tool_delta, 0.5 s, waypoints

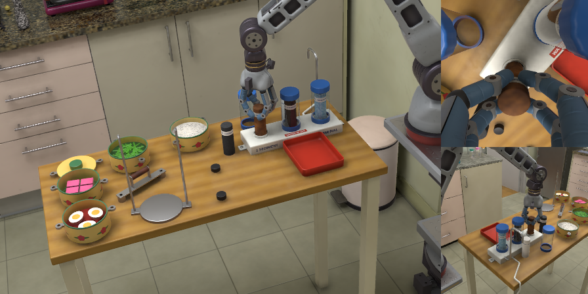R 15 1042 1703, 0 100 0, 83 -1 -56, 4, tips 21 -8 143, 18 12 144, -18 12 145, -18 -13 145. Camera 2006, -5 56 83, 100 10 0

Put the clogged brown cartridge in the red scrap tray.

R501500475501500500496t498526483i500458469m500458468r500543468
